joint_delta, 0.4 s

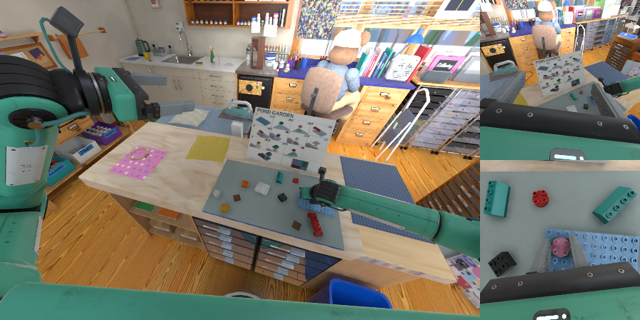R joints 54 56 -84 110 -149 59 69, 593 -284 39, 54 0 -84, 0 -100 0, 31. L joints 57 51 -16 140 -109 72 21, 485 170 551, 72 -65 -26, -69 -70 -17, 110. Torso joints 822. Base. Camera 137 5 696, 71 4 -70, 6 -100 0

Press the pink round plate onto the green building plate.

R502500501502504504498469 L501500500501500500501500 B500500500
